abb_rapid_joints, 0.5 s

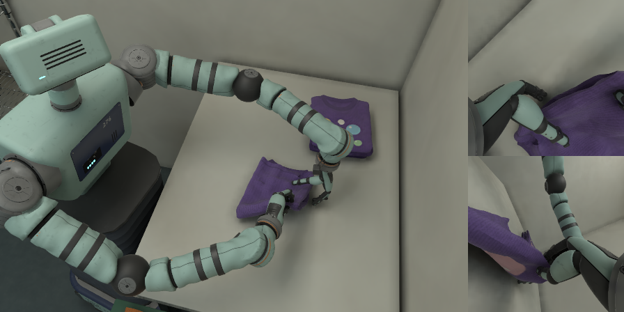R joints 64 11 -32 61 116 -59 -69, 580 133 98, 29 62 -73, -23 79 57, 6, tips 14 33 103, 17 51 104, 4 53 104. L joints 81 42 -64 46 124 -102 62, 604 228 46, -62 -25 -74, -76 -5 65, 79, tips 12 6 104, 18 -85 106, 3 -85 105. Torso joints 223. Base. Camera 695 -429 1018, -27 55 -79, 90 44 0
T_ROB_R: MoveAbsJ [63.9,11.1,-32.5,61.4,116.1,-58.8,-69.3], vmax, fine, tool0;
T_ROB_R: g_MoveTo 5.8;
T_ROB_R: Set_thumb [13.5,33.5,102.6];
T_ROB_R: Set_index [17.2,51.1,104.5];
T_ROB_R: Set_middle [3.5,52.6,104.0];
T_ROB_L: MoveAbsJ [80.7,42.3,-64.2,46.1,124.0,-102.4,61.8], vmax, fine, tool0;
T_ROB_L: g_MoveTo 78.8;
T_ROB_L: Set_thumb [12.2,6.4,104.5];
T_ROB_L: Set_index [17.9,-85.3,105.5];
T_ROB_L: Set_middle [2.9,-84.8,105.4];
Set_torso [222.7];
Set_base [0.0,0.0,0.0];

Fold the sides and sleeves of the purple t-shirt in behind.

T_ROB_R: MoveAbsJ [64.2,12.1,-32.9,63.8,115.4,-58.5,-66.8], vmax, fine, tool0;
T_ROB_R: g_MoveTo 0.0;
T_ROB_R: Set_thumb [13.6,41.3,99.7];
T_ROB_R: Set_index [17.0,44.6,102.3];
T_ROB_R: Set_middle [3.6,50.4,103.1];
T_ROB_L: MoveAbsJ [79.2,42.7,-61.5,45.5,127.5,-102.3,59.5], vmax, fine, tool0;
T_ROB_L: g_MoveTo 80.2;
T_ROB_L: Set_thumb [12.4,8.8,104.4];
T_ROB_L: Set_index [17.9,-87.0,105.6];
T_ROB_L: Set_middle [3.5,-87.3,105.4];
